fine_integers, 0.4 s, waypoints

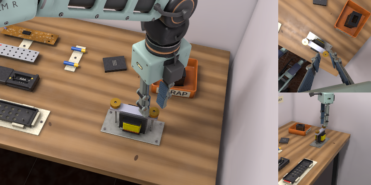R 544 -170 120, 0 0 -100, 85 -52 0, 36. Camera 117 -292 727, 57 21 -79, 41 -91 6
54377,-16998,11998,-27410,-15324,28,3604

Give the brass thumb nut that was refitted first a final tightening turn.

53255,-10913,12498,-20431,-23786,84,3604
